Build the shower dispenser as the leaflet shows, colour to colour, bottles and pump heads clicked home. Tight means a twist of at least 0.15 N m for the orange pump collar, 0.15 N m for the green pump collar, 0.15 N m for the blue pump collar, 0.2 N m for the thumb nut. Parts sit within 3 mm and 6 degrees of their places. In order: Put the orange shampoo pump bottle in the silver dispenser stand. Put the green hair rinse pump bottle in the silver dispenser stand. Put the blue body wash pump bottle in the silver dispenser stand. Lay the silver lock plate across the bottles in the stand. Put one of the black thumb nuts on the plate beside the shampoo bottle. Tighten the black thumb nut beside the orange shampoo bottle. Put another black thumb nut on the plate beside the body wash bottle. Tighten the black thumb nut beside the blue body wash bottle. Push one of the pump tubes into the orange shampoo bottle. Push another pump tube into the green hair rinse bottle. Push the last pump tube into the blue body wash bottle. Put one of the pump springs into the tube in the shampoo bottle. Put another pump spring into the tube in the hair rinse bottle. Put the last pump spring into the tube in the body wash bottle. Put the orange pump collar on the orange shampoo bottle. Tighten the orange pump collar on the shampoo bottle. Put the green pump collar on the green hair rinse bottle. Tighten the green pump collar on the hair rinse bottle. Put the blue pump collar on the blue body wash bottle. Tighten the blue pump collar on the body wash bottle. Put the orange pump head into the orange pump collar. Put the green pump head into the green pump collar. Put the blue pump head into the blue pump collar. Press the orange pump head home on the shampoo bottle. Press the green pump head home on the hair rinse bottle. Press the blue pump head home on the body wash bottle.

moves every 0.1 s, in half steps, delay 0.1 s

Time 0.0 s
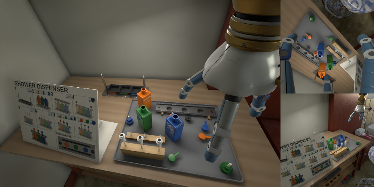C542 R534555289500600500400500491142t500418647i571541647m429541647e542480209

hold
R500494500
R500482500e500482500
R500464500e500464500
R500452500e500454500
R500448500e500456500
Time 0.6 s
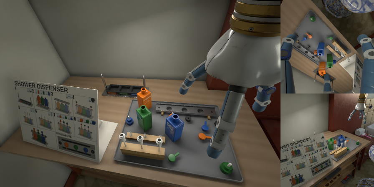C542 R533550289500600500400500491142t500418647i571541647m429541647e542477209

R500450500e500456500
R502454500e500456500
R500460500e500456500
R500470500e500458502
Re500474502
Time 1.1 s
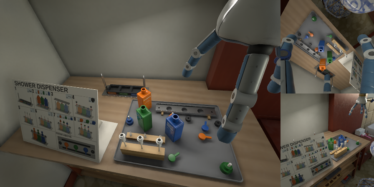C542 R534539288500600500400500491142t500418647i571541647m429541647e542465208

hold
hold
hold
hold
hold
B502505498
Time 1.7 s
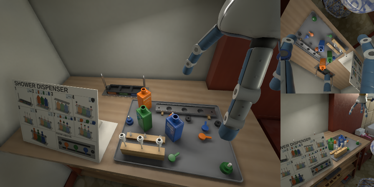C542 R534537288500600500400500491142t500418647i571541647m429541647e542462209

B506512495
B510521492
B513528490
B517536487
B521543484
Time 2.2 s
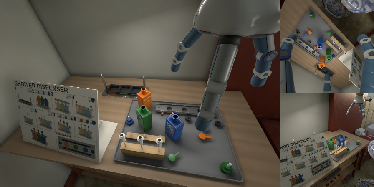C542 R526537292500600500400500494142t500418647i571541647m429541647e534462212

B524549482
B526554480
B528558478
B530562477
B532565476
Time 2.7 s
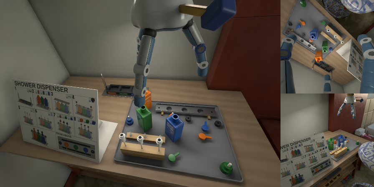C542 R505537305500600500400500501142t500418647i571541647m429541647e509462223

B533566476
B532565476
B531564476
B530562476
B529559478
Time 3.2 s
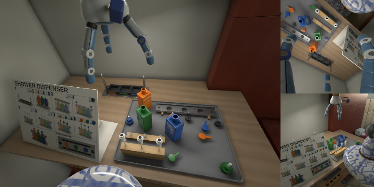C542 R481537322500600500400500510142t500418647i571541647m429541647e477462241

B527555480
B524550482
B521543484
B517536486
B514529489
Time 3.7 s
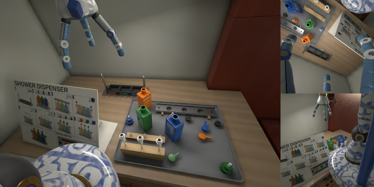C542 R463537338500600500401500517142t500418647i571541647m429541647e453462257

B510521492
B506513496
hold
hold
hold
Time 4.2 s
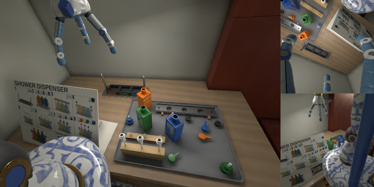C542 R457537342500600500402500518142t500418647i571541647m429541647e444462263

hold
hold
hold
R513512506t500501500i499500500m501500500
R527528516t500507500i494497500m506497500
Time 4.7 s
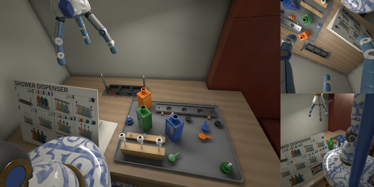C542 R458537342500600500402500518142t500418647i571541647m429541647e444462263

R545550530t500512500i490494500m510494500
R561568539t500511500i491494500m509494500
R572578544t500509499i491495499m509495499
R574584545t500506500i491495500m509495500
R571592542t500505500i490495500m510495500
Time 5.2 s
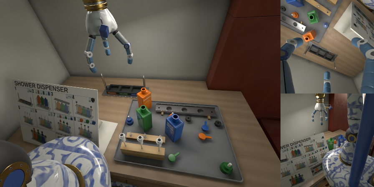C542 R472553351499600499402499518117t500433647i557533647m443533647e445464277

R565598538t500505500i490494500m510494500
R560602535t500507500i490494500m510494500
R555604533t500508500i490494500m510494500
R552602532t500508500i490494500m510494500
R548592527t500508500i490494500m510494500
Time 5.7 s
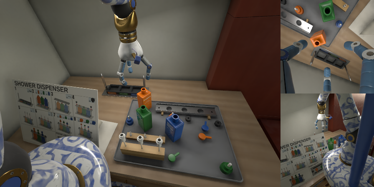C542 R488579360499600499402499518088t500443647i543525647m457525647e451473301

R537570520t500508500i490494500m510494500
R525546514t500508500i490494500m511494500
R512522508t500511500i495497500m505497500
Rt500512500i495497500m505497500
Rt500512500m502499500
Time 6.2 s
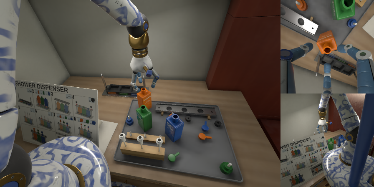C542 R495593365499600500402499518059t500457647i530517647m470517647e457482312

Rt500503499i493496498m507496498
Rt500513496i482489493m518489493
R500504500t500505500i498499500m502499500
R499518498t500503501i499500502m501500502
R497532499499498498500t500501502i501501503m499501503
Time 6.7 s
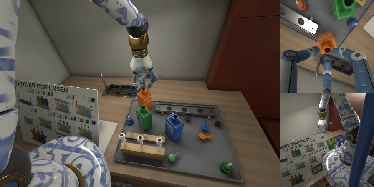C542 R495593365500600500402500519030t500471645i518510643m482510643e457482312

R498538501t500503501e497518520
R500536500t500505500i496498500m504498500
R500524500t500505500i496498500m504498500
Rt500505500i496498500m504498500
Rt500505500i496497500m504497500
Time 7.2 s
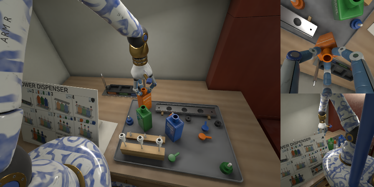C542 R495601365500600500402500518027t500476647i517510646m483510646e457485316

Rt500505500i496497500m504497500
Rt500505500i496497500m504497500
Rt500502499i497498499m503498499
Rt500507497i491495495m509495495
Rt500511494i485492491m515491491
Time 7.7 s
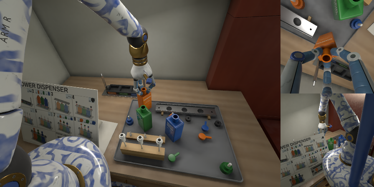C542 R495601365500600500402500518020t500480647i515508647m485508647e457485316

Rt500513494i483491490m516491490
hold
Ri485491491
R500496500
R500484500
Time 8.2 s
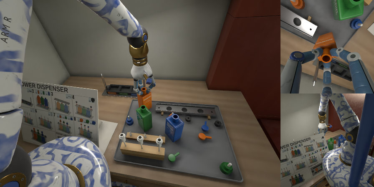C542 R495601365500600500402500518018t500481646i514508646m486508646e457485316

R500470500
R499464498
R500466500
R500478500
hold
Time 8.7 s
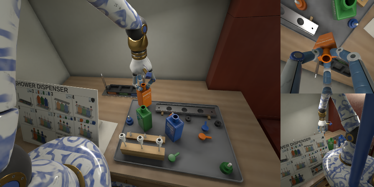C542 R495594365501600500402501518018t500481646i514508646m486508646e456482313

hold
hold
R483496513500508500500
R464494530500516500500
R437492553500528500500
R415492570500540500500
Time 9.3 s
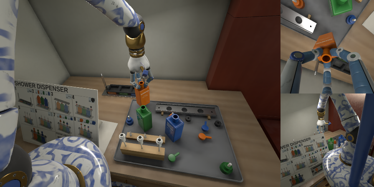C542 R491593367500600500403500523018t500481646i514508646m486508646e454482313

R401494579500550500500
R395498586502556499500e434534540
R394500588502558499500e432542542
R393500586503556501500e438550540
R400502582503552501500
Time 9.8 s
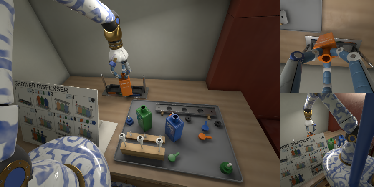C542 R469592386501600500419501559018t500481646i514508646m486508646e439490323

R408506575503546501500
R430508558502534499500
R453508539503522501500
R477504519501510502500
hold
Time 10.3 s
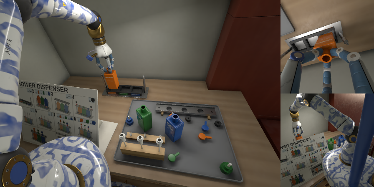C542 R447593405501600499448501586018t500481646i514508646m486508646e429503331

hold
hold
R502508495502498499500
R504520492502494499500
R502524495
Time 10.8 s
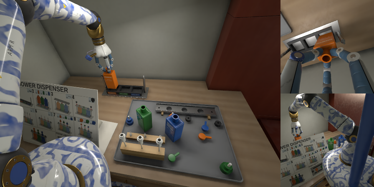C542 R445594406500600499451501587018t500481646i514508646m486508646e429504331

R504524499
R502514499
R500506500
hold
hold
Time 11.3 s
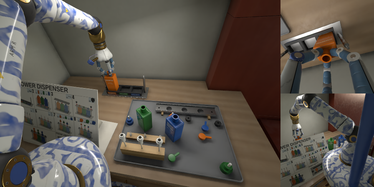C542 R445599405501600500448500586018t500481646i514508646m486508646e429505332

R500506500
R500514500m516493491
R500518500
R500518500
R500522500
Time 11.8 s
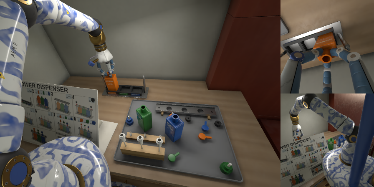C542 R445601405501600500448500586018t500481646i514508646m487508646e429506333

R500528500m515491491
hold
hold
R501516502
R501508502
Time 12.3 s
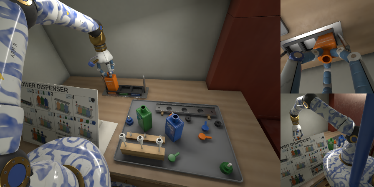C542 R445601405501600500448500586018t500481645i514508645m487508645e429506333

R500498500
R500492500
R500492500
hold
hold
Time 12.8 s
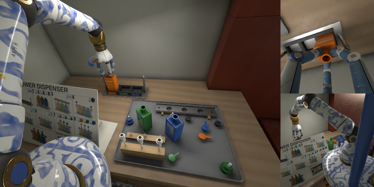C542 R445601405501600500448500586018t500481646i514508646m486508646e429506332

R502492499t500506497i492495496m508496496
Rt500500499i499500500m501500500
Rt500499500i501500500m499500500
R500490500t500499500i501501499m499501499
R500478500t500498500i501501499m498501499
R501464497t500497500i502501500m498501500
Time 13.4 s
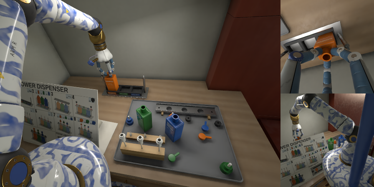C542 R445599405501600500448500586022t500479646i516509647m485509646e429505332

R505464492t500492500i508505500m491505501
R513472482t500490500i511506500m489506501
R530478459498504501500t500493500e501462474
R548478433500506500500m494503500e505444462
R565476410500506500500e515430448
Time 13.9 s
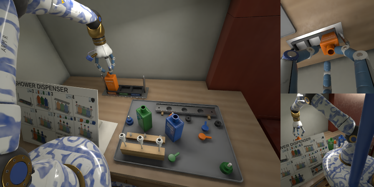C542 R449592401500600500449500586044t500469646i525514646m475514647e429498328

R574474396500506500500i501501500e525430440
R577474392498508501500e528434436
R577474390498508501500e530442438
R579476390498508501500e530448438
R580482389498508501500
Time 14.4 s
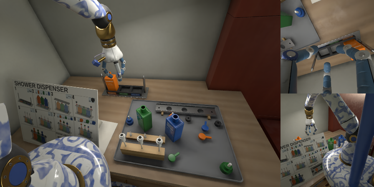C542 R465586378500600501454499589048t500468646i528516646m472516647e435481312

R579496392497508499500
R577510392497508499500
R573530398498508501500
R567544409500506500500
R549540431499504498500
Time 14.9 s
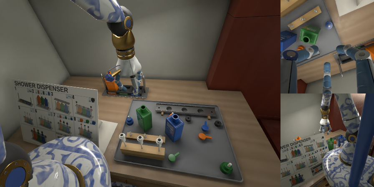C542 R484585349500600502460498592048t500468646i528516646m472516647e445472299

R532528454
R515514477497502499500
hold
R502500499
hold
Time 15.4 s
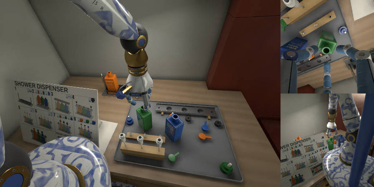C542 R494593336500600502463498593048t500468646i528516646m472516647e450472299

R500502500t500502500i498499500m503499500
R500516500t500504500i496498500m504498500
R502532499t500504500m504498500
R504540499t500504500i496498500m504498500
R503536501t500504500i496498500m504498500
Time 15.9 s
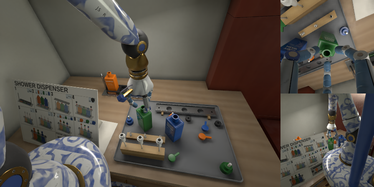C542 R494596336500600501463499593041t500472646i525514646m475514647e451474302

R502522499t500504500i496498500m504498500
Rt500504500i496498500m504497500
Rt500504500i496498500m504497500
Rt500504500i496498500m504497500
Rt500504500i496498500m505498500
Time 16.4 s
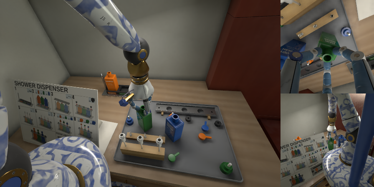C542 R495601336500600501463499593027t500478646i519511646m482510647e453476305

Rt500504500i496497500m505498500
Rt500504500i496497500m505498500
Rt500501500i499499500m502499499
Rt500505497i493496496m507495495
R500498500t500510495i487492492m513492492
R500486500t500513494i484491491m516491491
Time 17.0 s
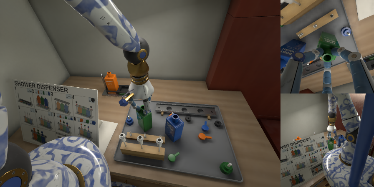C542 R495601336500600501463499593020t500482647i516509647m485508647e453476305

R500470500
R500464500
R498466501e486488484
R500480500
R500492500
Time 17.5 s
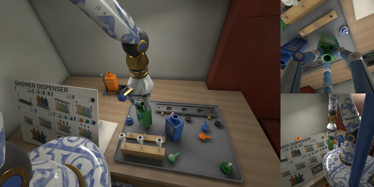C542 R495595336500600502463499593018t500483646i515509646m486508646e450473301

hold
hold
R493484515500496500500
R485466533500490500500
R473454555500484500500
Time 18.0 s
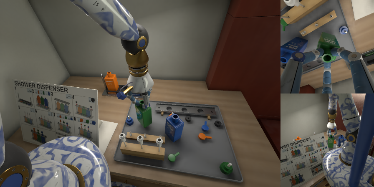C542 R494593337500600501462499593018t500483646i515509646m486508646e449473300

R466456570500478500500
R459474586500470500500
R453498598500464500500
R447514611500458500500
R444520619502454499500e482548566
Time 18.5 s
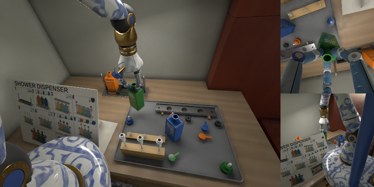C542 R485585356500600501442499582018t500483646i515509646m486508646e445474304

R441520622502452499500
R439520623502454499500
R444520619503456501500
R449520611503460501500
R461518585503470501500
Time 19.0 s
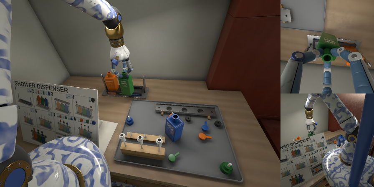C542 R472589385500600500417500555018t500483646i515509646m486508646e442489322

R472514557503484501500
R487506528503494501500
hold
R500500500
R500500500502500499500
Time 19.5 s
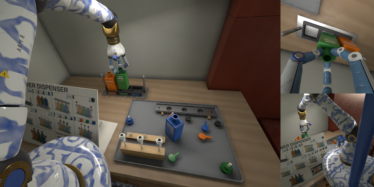C542 R464593401500600501408499539018t500483646i515509646m486508646e442499329

R500500500
hold
R502500499
R501506497
R501514497500502500500
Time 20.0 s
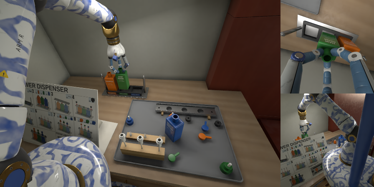C542 R464593401500600501408499539018t500483646i515509646m486508646e442498329

R501520497
R502520499
R500518500
R500514500
R500510500
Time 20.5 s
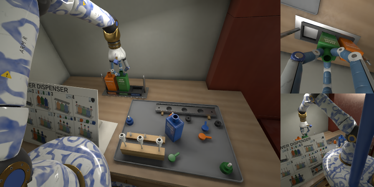C542 R464598401500600501408499540018t500483646i515509646m486508646e442500330

hold
hold
Rt500512494m514491492
hold
R500506500
R500514500
